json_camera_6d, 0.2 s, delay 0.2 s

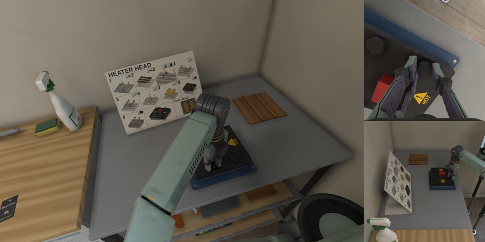R 101 144 593, 11 71 70, -74 53 -42, 24. Base. Camera 1459, -11 -71 -69
{"arm": {"position": [0.101, 0.144, 0.593], "rotation": [0.666, 0.468, -0.581, -0.737, 0.528, -0.421], "gripper": 0.024}, "base": [0.000, 0.000, 0.000]}

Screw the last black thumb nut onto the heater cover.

{"arm": {"position": [0.101, 0.144, 0.593], "rotation": [-0.234, 0.699, -0.676, -0.966, -0.086, 0.246], "gripper": 0.019}, "base": [0.000, 0.000, 0.000]}
